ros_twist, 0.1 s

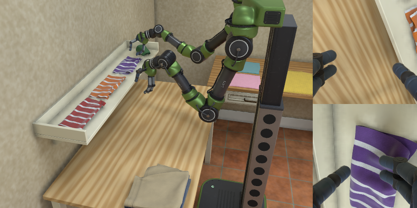R 814 -382 405, 55 14 -82, -80 -21 -57, 40, tips 0 -29 145, 12 28 147, -12 28 147. L 565 189 442, 42 0 -91, 77 -53 36, 80, tips 0 49 146, 12 -48 147, -12 -48 147. Base. Camera 78 1555 1182, 25 -82 -51, -96 -27 -2

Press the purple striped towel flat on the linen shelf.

right_twist: {linear: {x: 0.000, y: 0.000, z: 0.000}, angular: {x: 0.00, y: 0.00, z: 0.00}}
right_gripper: {position: 0.040}
right_thumb: {thumb_x: 0.000, thumb_y: 0.000, thumb_z: 0.000}
right_index: {index_x: 0.000, index_y: 0.000, index_z: 0.000}
right_middle: {middle_x: 0.000, middle_y: 0.000, middle_z: 0.000}
left_twist: {linear: {x: 0.000, y: 0.000, z: 0.000}, angular: {x: 0.00, y: 0.00, z: 0.00}}
left_gripper: {position: 0.080}
left_thumb: {thumb_x: 0.000, thumb_y: 0.000, thumb_z: 0.000}
left_index: {index_x: 0.000, index_y: 0.000, index_z: 0.000}
left_middle: {middle_x: 0.000, middle_y: 0.000, middle_z: 0.000}
cmd_vel: {linear: {x: 0.000, y: 0.000}, angular: {z: 0.00}}
